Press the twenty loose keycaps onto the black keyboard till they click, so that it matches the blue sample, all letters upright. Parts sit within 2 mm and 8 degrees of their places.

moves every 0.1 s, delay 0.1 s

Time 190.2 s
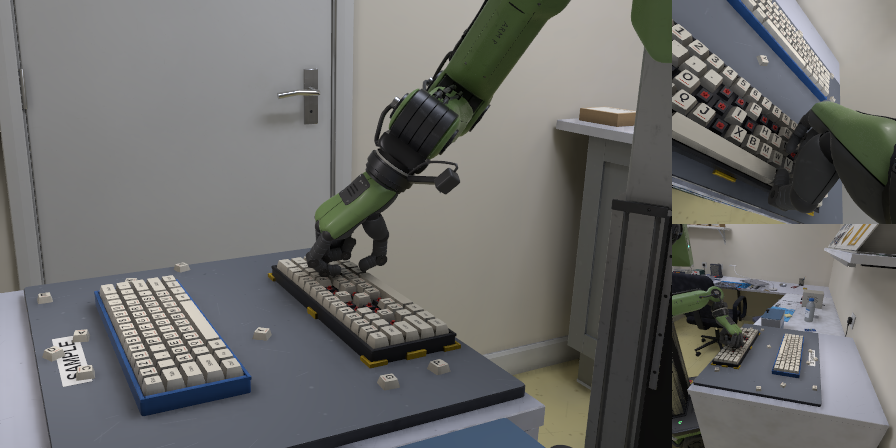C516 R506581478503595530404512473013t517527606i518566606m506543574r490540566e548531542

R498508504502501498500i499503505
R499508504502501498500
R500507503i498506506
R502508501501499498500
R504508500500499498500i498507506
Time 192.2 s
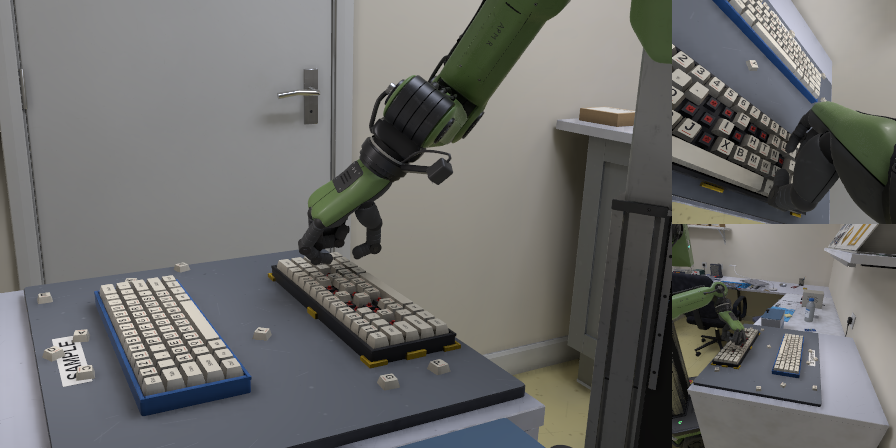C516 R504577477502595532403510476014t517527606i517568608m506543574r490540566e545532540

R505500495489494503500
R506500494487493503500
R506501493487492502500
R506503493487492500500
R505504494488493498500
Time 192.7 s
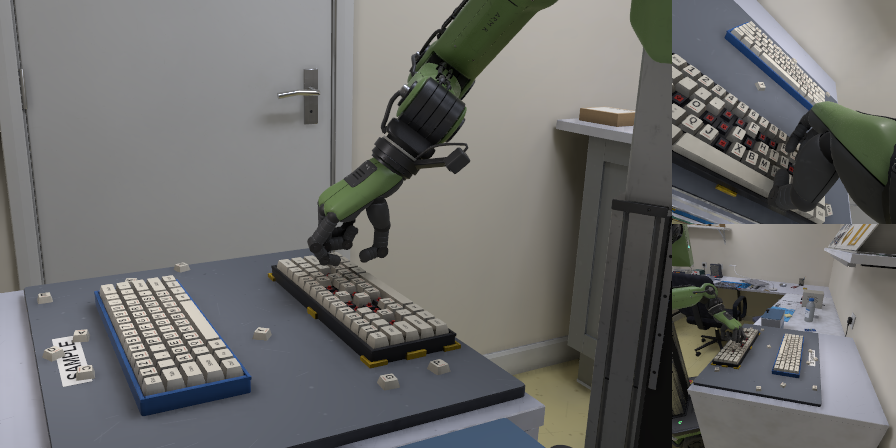C516 R506577473496599510407500462014t517527606i517568608m506543574r490540566e542519551

R504504495491495498500
R503504496494496498500
R503502498
R501501500499499499500
R500500500
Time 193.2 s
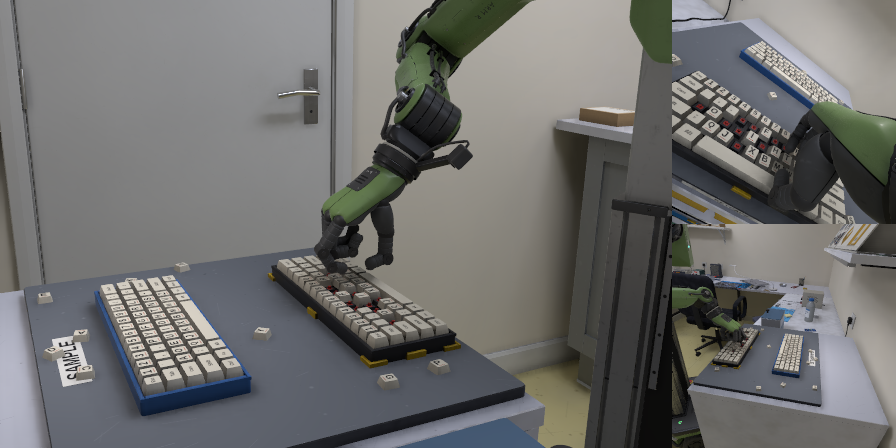C516 R508579471498600500410498457014t517527606i517568608m506543574r490540566e538512554

hold
R501500500501501500500
R506501502505507499500
R510502503509511498500
R509501502509511497500
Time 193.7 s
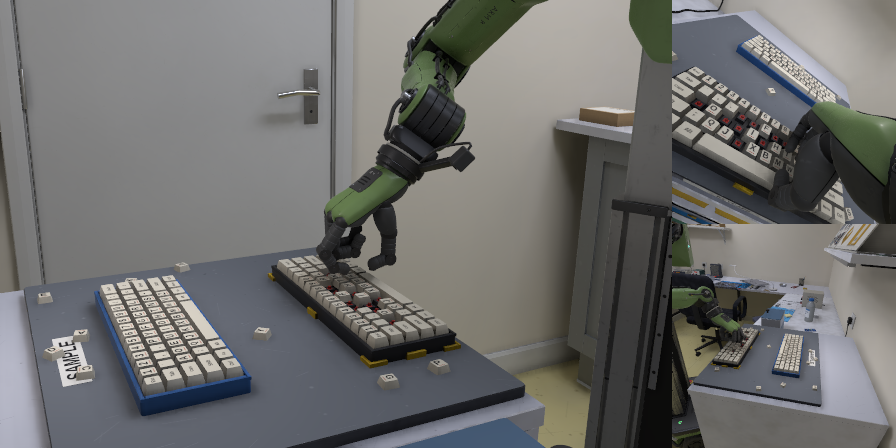C516 R510579472500600506407502465014t517527606i517568608m506543574r490540566e546521551

R506501502509509497500
R506501502509507496500
R507501501507506495500
R505501500504503497500
R502502500
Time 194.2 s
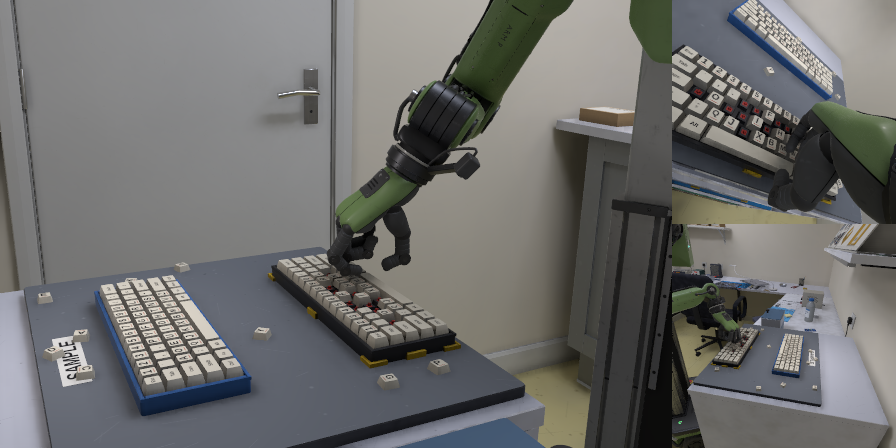C516 R514580473508598519404513477014t517527606i517568608m506543574r490540566e553533542

R500503500
R500504500
R500506500500499500500
R500507501499499500500
R501508501499499500500i500500501
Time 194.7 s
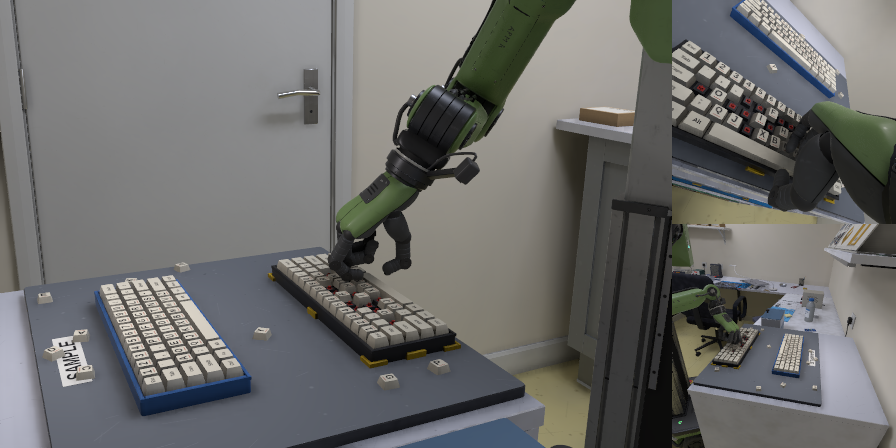C516 R513581473508598518404512476013t517527606i517567606m506543574r490540566e554533543

R501509501500499499500
R501509501i499500503
Ri499500504
Ri499501505
hold
Ri499502506
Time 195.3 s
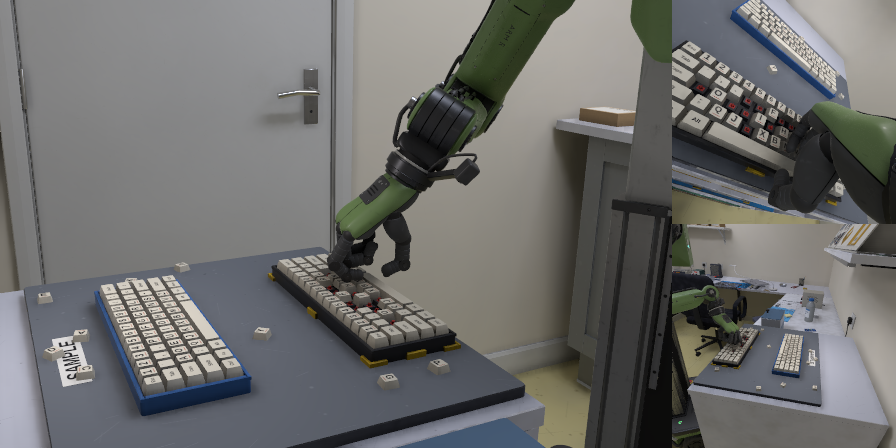C516 R513582473507598516404511475013t517527606i518566605m506543574r490540566e553532544

R500509502i499502506
R498509503502501498500
R499509503503501498500i499504506
hold
R504509501501499498500i498507506
R506509500500498498500i498508506
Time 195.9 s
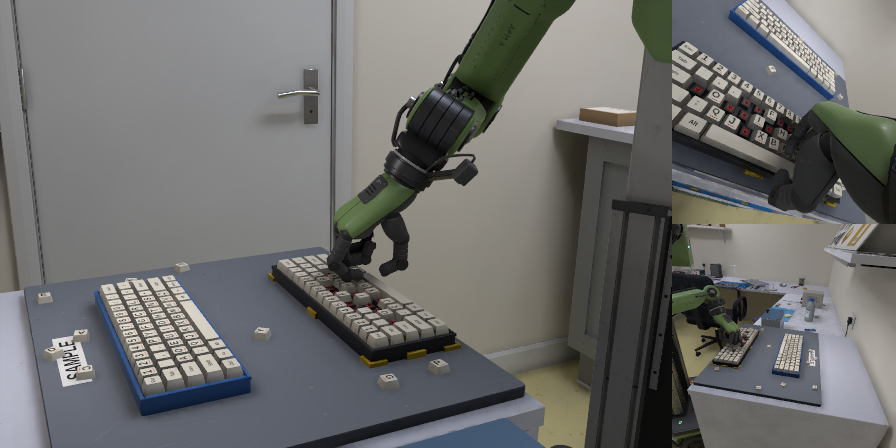C516 R513581473507598517404511475011t517527606i518564606m506543574r490540566e553532543

Ri498507506
R503510499
R500511498i499505506
R498511498
hold
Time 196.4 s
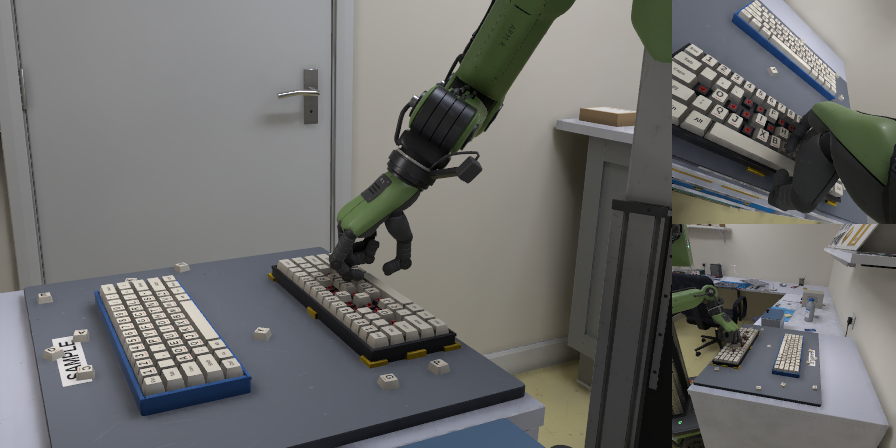C516 R513581473507598516404511474013t517527606i517566607m506543574r490540566e553532544

hold
R502510502502501497500i498508506
R503510505i498509506
R503511505
R502510504
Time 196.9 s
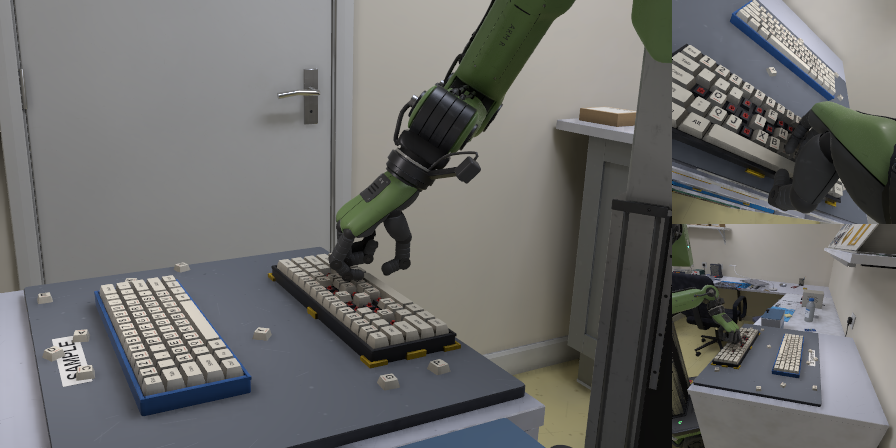C516 R513581473507598516404511475013t517527606i517566608m506543574r490540566e553531544

R501503503503501498500i498508505
R499496501504503498500
R495492498504504499500i499507503
R492489496504505500500i499504501
R494492497i501496497
